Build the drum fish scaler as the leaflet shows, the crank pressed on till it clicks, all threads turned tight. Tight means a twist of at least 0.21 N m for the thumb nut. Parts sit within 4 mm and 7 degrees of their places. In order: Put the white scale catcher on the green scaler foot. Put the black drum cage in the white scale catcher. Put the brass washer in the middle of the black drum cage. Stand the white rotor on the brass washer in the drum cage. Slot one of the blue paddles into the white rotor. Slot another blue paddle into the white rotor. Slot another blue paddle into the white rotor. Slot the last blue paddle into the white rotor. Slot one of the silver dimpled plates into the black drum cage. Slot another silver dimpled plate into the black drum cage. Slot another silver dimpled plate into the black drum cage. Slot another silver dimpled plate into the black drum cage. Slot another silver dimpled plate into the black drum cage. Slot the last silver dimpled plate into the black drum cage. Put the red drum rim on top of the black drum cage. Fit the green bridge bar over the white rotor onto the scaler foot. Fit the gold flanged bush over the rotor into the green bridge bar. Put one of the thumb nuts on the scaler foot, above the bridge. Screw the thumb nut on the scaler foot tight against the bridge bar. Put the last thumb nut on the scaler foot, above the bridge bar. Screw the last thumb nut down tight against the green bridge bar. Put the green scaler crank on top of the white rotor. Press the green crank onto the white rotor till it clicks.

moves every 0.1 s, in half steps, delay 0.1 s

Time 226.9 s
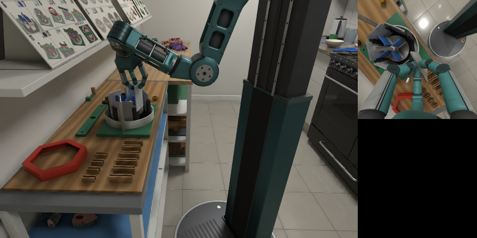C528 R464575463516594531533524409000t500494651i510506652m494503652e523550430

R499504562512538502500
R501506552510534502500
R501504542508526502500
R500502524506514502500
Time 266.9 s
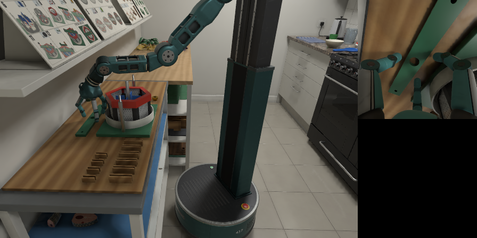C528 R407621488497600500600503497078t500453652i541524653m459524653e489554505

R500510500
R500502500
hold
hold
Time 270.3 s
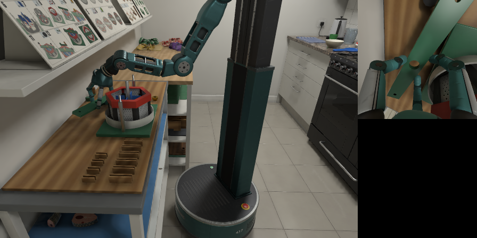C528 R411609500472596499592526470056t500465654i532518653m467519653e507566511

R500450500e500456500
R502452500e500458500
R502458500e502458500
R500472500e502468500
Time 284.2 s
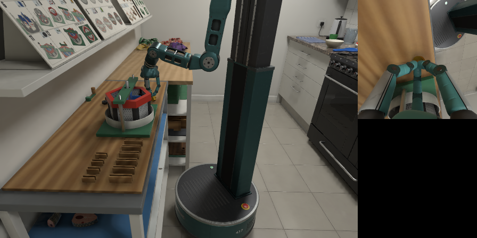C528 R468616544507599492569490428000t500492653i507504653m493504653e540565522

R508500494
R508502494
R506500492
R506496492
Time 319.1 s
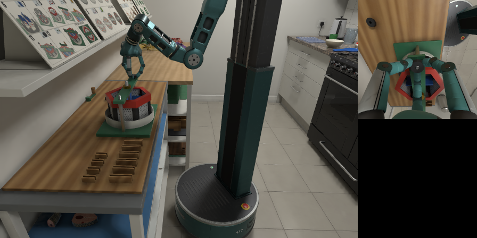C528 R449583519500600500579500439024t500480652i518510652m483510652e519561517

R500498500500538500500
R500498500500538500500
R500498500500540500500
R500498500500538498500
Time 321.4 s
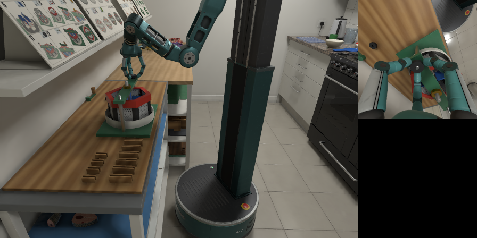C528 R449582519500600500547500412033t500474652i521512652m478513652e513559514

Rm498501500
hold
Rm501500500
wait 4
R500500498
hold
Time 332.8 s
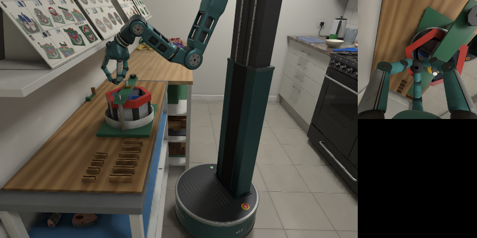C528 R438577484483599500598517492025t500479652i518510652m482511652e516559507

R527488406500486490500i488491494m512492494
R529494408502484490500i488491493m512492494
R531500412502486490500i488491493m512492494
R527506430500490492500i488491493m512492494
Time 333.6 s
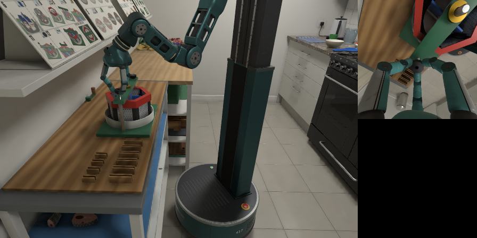C528 R448576455492600500599508508025t500479652i518510652m482511652e513554493

Ri488491493m511492494
Ri488491493m511492494
R500502502502500498500i488491494m511492494
R498504504504500496500i488491494m512492494
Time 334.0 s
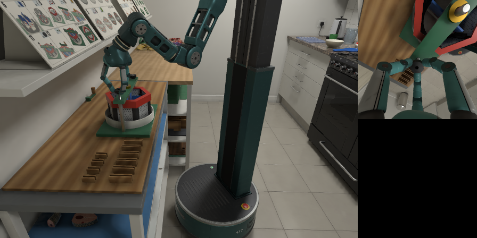C528 R448576455493600499599508508025t500479652i518510652m482511652e513554493

R498504502i488491494m512492494
R500506500i488491493m511492494
R500508500i488491493m511492494
R500508500i488491493m511492494
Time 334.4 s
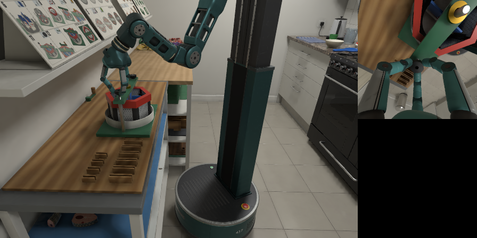C528 R448578456494600501600506508025t500479652i518510652m482511652e513554493

R500510500i488491494m511492494
R500512500i488491494m511492494
R500514500i488491494m511491494
R500514500i488490493m511491494
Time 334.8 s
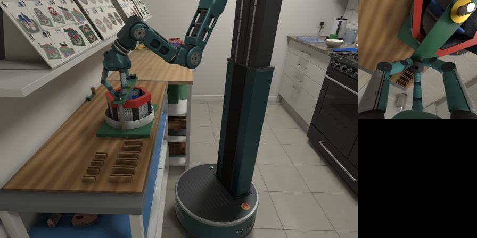C528 R448580456494600501600506508025t500479652i518510652m482511652e513554493

R502510502i488490493m511491494
Rt500512495i486489492m513490493
R500502500i487490493m513491493
Ri487489493m513490493
Rt500515493i484488490m516489491
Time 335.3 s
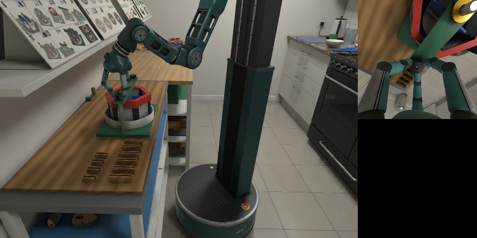C528 R448581456494600501600506508025t500479652i518510652m482511652e514555494

R500502500500512500500t500516493i483487490m517488490
R500502500500528500500t500515493i484488491m515489491
R500502500500536500500i484488491m516489491
R500502500500536500500t500516492i483487490m517488490
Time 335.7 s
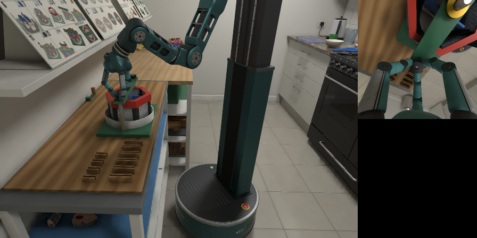C528 R448581456494600501600506495025t500479652i517510652m482510651e514554493

R500502500502538500500i483487490m517488491
R500502500502538500500t500516493i483487490m516488491
R500502500500538498500i483487490m517488490
R500502500500538498500i484487490m516488490
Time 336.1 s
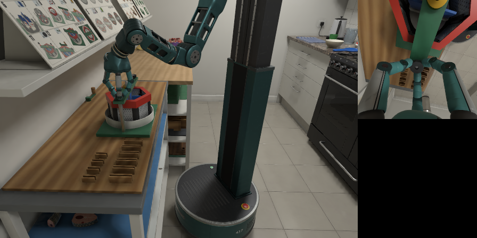C528 R448581456495600503594506468025t500479652i517510652m482510651e512552489

R500502500500536500500i484487490m516488491
R500502500500536500500i484487490m516488491
R500502500500538500500i484487490m516488491
R500502500500536500500i484487490m516488490
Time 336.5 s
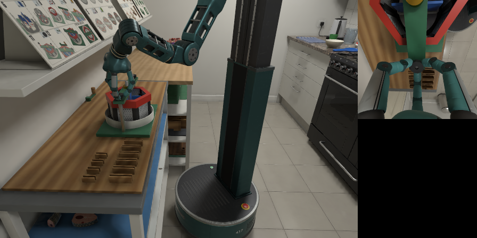C528 R448581455496600504580506440025t500479652i517510652m482510651e509548485

R500502500500524498500i484487490m516488490
R500502500502510498500i484487490m516488490
Ri484487490m516488491
R500502500500500500500i484486490m516488491
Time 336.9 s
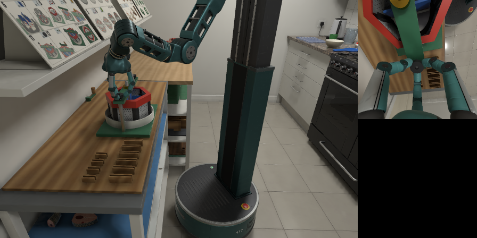C528 R448581455497600505573506431025t500479652i517510652m482510651e508547483

Rt500514494i486488492m514489493
Rt500506497i494495497m506495497
Rt500499500i501500500m499500500
Rt500499500
Rt500498500i501501500m499501500
Rt500498500i502501500m498501500
Rt500496500i504503500m496502500
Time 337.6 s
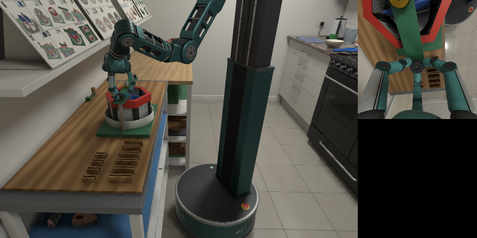C528 R448581455497600505572506431029t500476652i519511652m480512652e508547483

R500500500500488500500t500490500i510506500m490506500
R500500500498472498500t500485500i514508500m486508500
R502500502498464498500t500482501i516509501m484509501
R504500502498464498500t500482501i517510501m483510501
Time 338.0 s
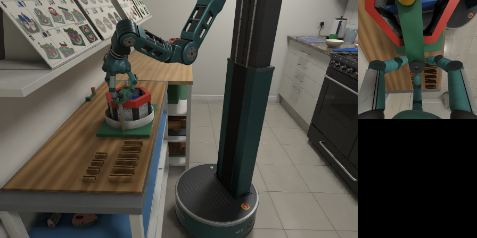C528 R448582455497600504581505442054t500464652i530517652m469518652e509548484

R506500502498464498500t500482500i517510500m483510500
R508500502498464498500t500482500i517510500m483510500
R512502502498464498500t500482500i516509500m484509500
R514502504498466500500t500482500i516509500m484509500
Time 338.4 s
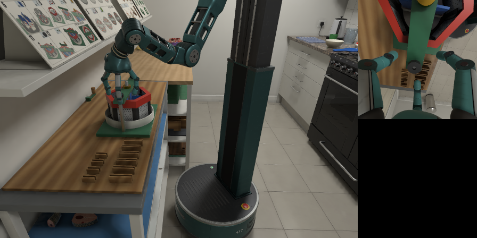C528 R449582456498600502594503466100t500441653i550529653m449529653e511551488

R516502504498466498500t500482500i516509500m484509500
R518500504500464498500t500485500i516509500m485509500
R518500504500464498500i511506499
R520502504498464498500t500493499
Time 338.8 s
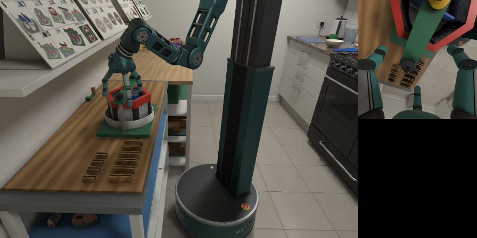C528 R453582456498600501600502492146t500419653i571541653m429541653e515555492

R522502504498464498500t500496499
R524502504500466498500t500499500
R524500504500478498500t500501500
R526502506500492498500
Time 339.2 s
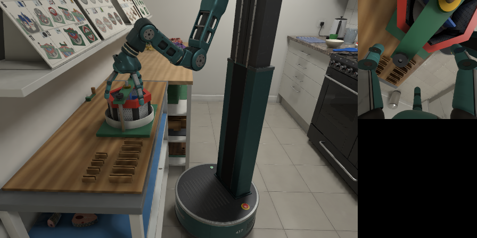C528 R458582457499600501599500517148t500415652i573542652m427542653e519557497

R518502504
R508500502
hold
hold
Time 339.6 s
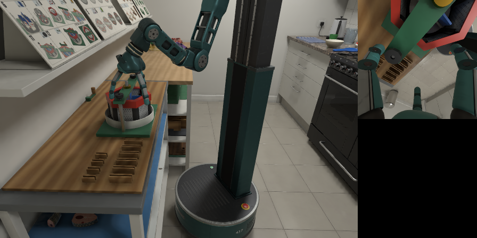C528 R461582458500600500598500518148t500416652i573542652m427542653e521559498

R512500516
R524498530
R530498530
R530500522
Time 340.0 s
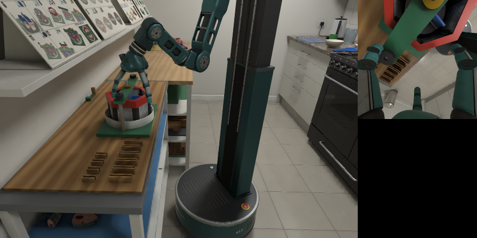C528 R464582462500600500598500518148t500412651i573542652m427542653e523560500

R532500510t500505502
R534500496t500507503
R530500478t500508503
R523500464t500508503
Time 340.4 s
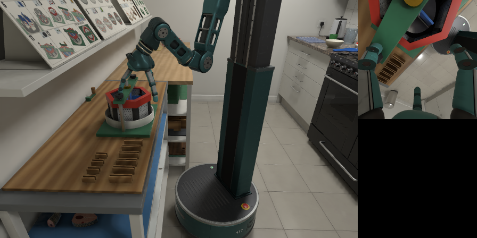C528 R470582464500600501599500516148t500414652i573542652m427542653e527562503

R511500454
R499504450
R483504460t500496499
R474500476t500493498
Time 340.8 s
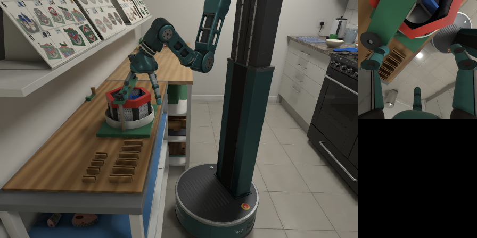C528 R472582456500600501599500517148t500422655i573542652m427542653e527561500

R468498494t500493498
R468498508t500492498
R470498522t500492497
R476498532t500492497
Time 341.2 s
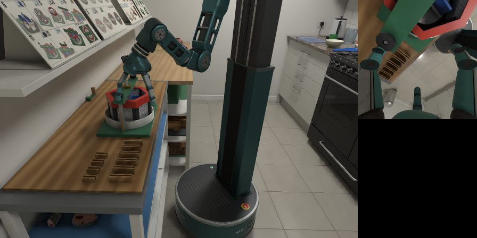C528 R467582454501600500598499520148t500418654i573542652m427542653e524559497

R486498540t500496498
R503498542
R516500536t500502501
R524500522500502500500t500505502
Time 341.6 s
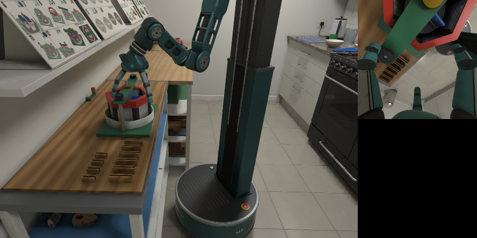C528 R464582462500600500598500519148t500409650i573542652m427542653e523560500

R530502508t500506502
R532502494t500508503
R530500480t500509503
R526500466t500510503
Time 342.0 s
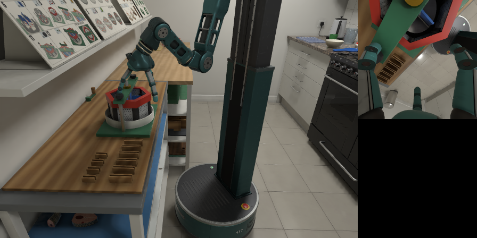C528 R470582464500600501599500516148t500411651i573542652m427542653e527562503

R515500452t500509503
R503502444
R485504452
R474502472t500495499
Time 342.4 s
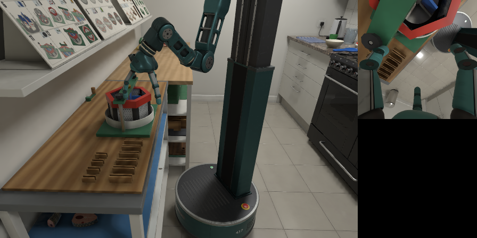C528 R472582456500600500599500517148t500423654i573542652m427542653e527561500

R468500496t500494499
R470498512t500495499
R474498522t500495498
R478500532t500495498
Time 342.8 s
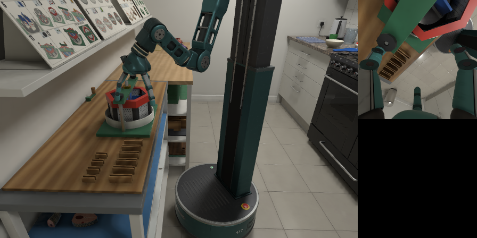C528 R466582454501600500598499520148t500418654i573542652m427542653e523559497

R488498540
R502498542
R516500536t500503501
R526500524t500505502
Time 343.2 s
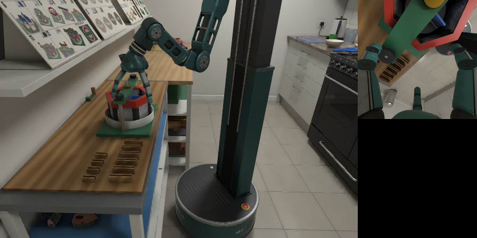C528 R464582462500600500598500519148t500411651i573542652m427542653e524560501

R532500508t500506502
R534500494t500507502
R532500480t500508503
R528500466t500507503
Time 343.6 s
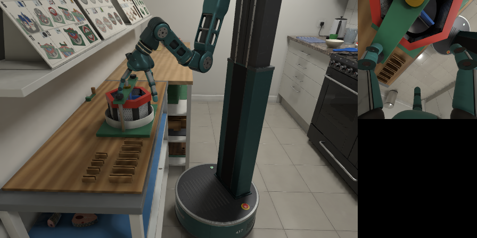C528 R470582464500600501599500516148t500414652i573542652m427542653e528562503

R515500454t500505502
R503504446
R485504456t500497499
R474502474t500494498
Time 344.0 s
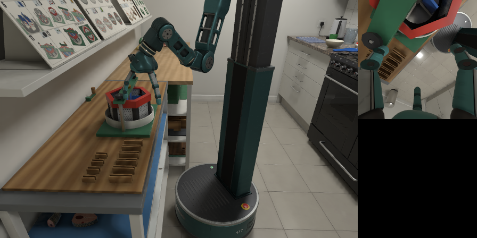C528 R472582456500600501599500517147t500423655i573542652m427542653e527561500

R468500496t500495498
R470498512t500495498
R476498522t500496499
R480498532t500496499
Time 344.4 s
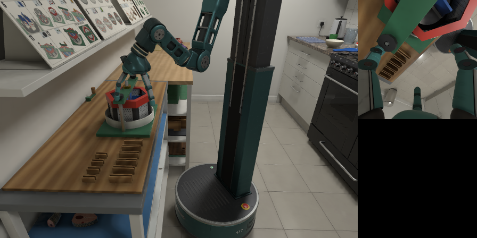C528 R466582455501600500598499520148t500417653i573542652m427542653e523559497

R490498538t500498500
R502500540t500501500
R516500536t500503501
R526500524t500505502
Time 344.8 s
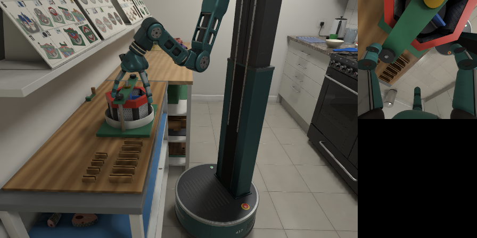C528 R464582462500600500598500519148t500411651i573542652m427542653e523560500

R532500508t500506502
R534500494t500507503
R532500480t500508503
R526500466t500508503
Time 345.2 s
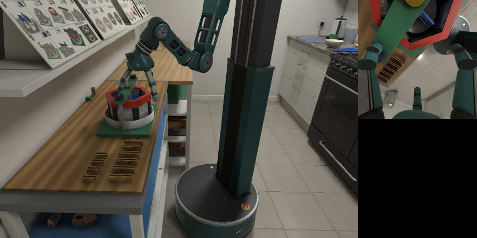C528 R469582464500600501599500516148t500413651i573542652m427542653e527561503

R517500454
R507502444t500505502
R489506448
R474504468t500495498
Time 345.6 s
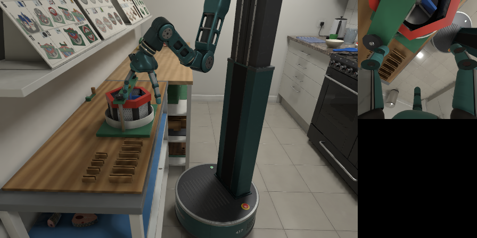C528 R472582455500600501599500517147t500423655i573542652m427542653e526560499

R468500492t500493498
R470498512t500495498
R476498524t500496498
R482500528t500496498
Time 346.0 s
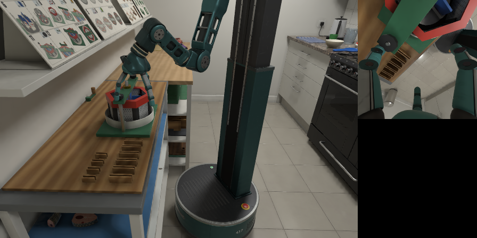C528 R466582455501600500598499520148t500417653i573542652m427542653e523559497

R490500522
R498500512t500501501
Rt500502501
Rt500503501
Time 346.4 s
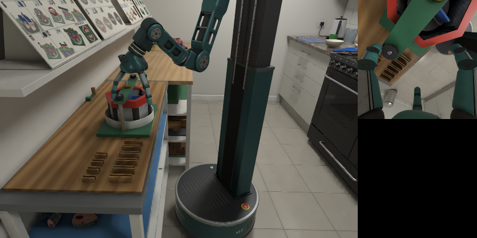C528 R464582458500600500598500519148t500413651i573542652m427542653e522559499

Rt500504501
Rt500504502
R504500508t500504502
R506500522t500505502
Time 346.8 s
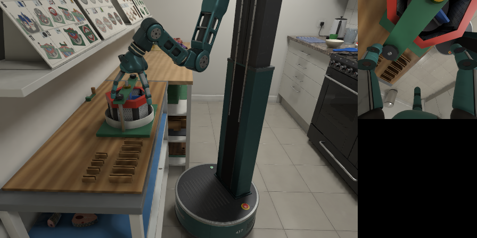C528 R463582458500600500598500519148t500413652i573542652m427542653e523559499

R512500532
R522500530t500506502
R530500518t500507503
R534500504t500508503
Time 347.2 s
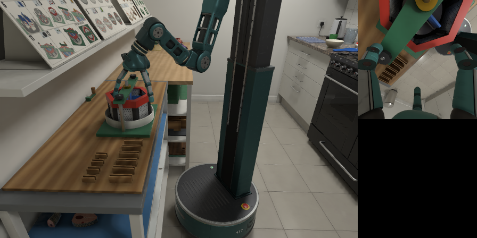C528 R466582463500600500598500518148t500412651i573542652m427542653e525561502

R534500488t500509503
R532500474
R527500464t500506502
R529502458
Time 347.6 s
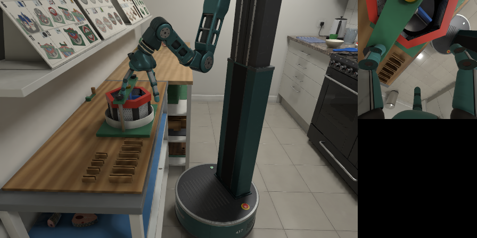C528 R471582463500600501599500515148t500417653i573542652m427542653e528562503

R521502448t500504501
R499502440t500501500
R469500454t500496498
R446498483t500495498
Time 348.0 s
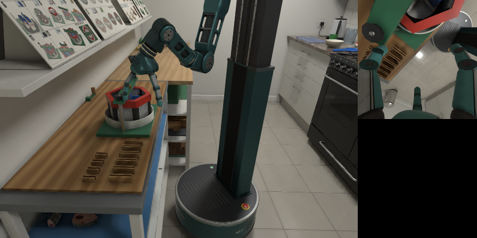C528 R473582453500600501598500518148t500421654i573542652m427542653e527561499

R446498503t500496499
R470500508
R492500502
hold
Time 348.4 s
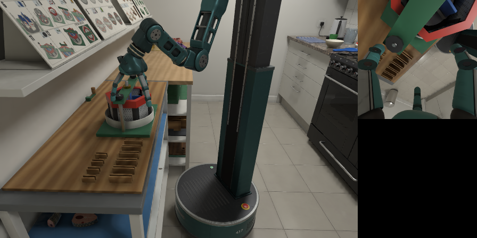C528 R464582453501600500598499519148t500416653i573542652m427542653e521558495

R504498496
R494500500t500505500i495497500m505497500
R472500506t500511500i491495500m509495500
R454500509t500512500i490494500m509495499
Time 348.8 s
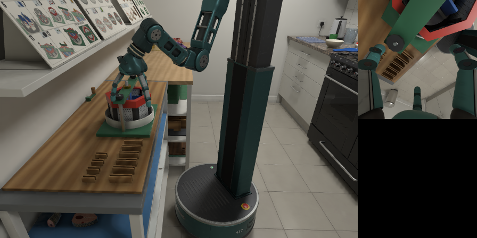C528 R463582452500600500598500519145t500419653i570540653m430540653e521558495

R442500509t500509500i490494500m508495499
R444500509500500502500t500506500i490494500m509495500
R450500509t500505500i490494500m510494500
R464500506500494502500t500505500i490494500m510494500
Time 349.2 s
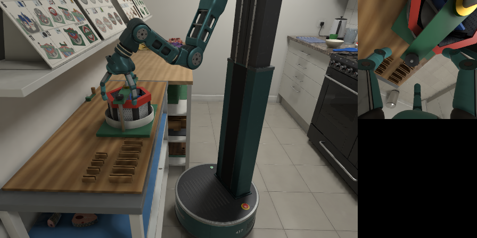C528 R451582454500600501598500519119t500431653i557533653m441534653e515555494

R482500504498480502500t500506500i490494500m510494500
R496500500498474500500t500507500i490494500m510494500
Rt500508500i490494500m510494500
R502498500500496500500t500509500i490494500m510494500
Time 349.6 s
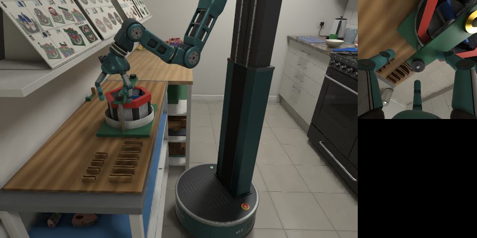C528 R448582455500600500595500531095t500439653i545526653m454527653e512554495

Rt500509500i490494500m510494500
Rt500509500i490494500m510494500
Rt500509500i489494500m511494500
Rt500512500i494497500m510494500
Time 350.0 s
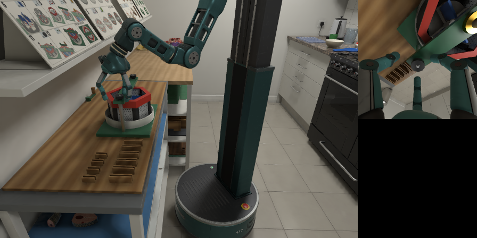C528 R448582455500600500595500532066t500451653i532518653m467519653e512554495

Rt500512500i495497500m505497500
Rt500513500i497498500m504498500
Rt500502499i497498499m503498499
Rt500506498i490494497m510494497
